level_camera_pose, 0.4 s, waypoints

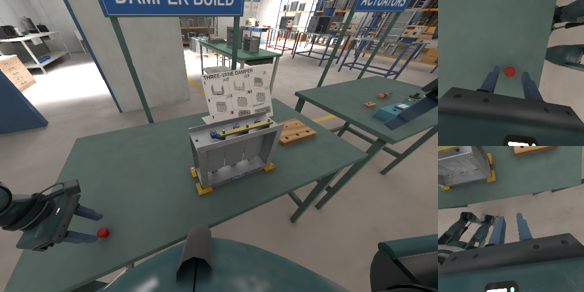R 379 167 264, -13 95 27, 90 -1 44, 24. L -338 426 146, 32 94 11, 31 0 -95, 48. Base. Head -6 42. Camera 488, 0 67 74, 100 0 0
R595542316487595527590499544024 L416606286532594511531500405048 B500500500 E500500

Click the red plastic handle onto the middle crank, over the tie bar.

L416616286532594511531500405048 E501500
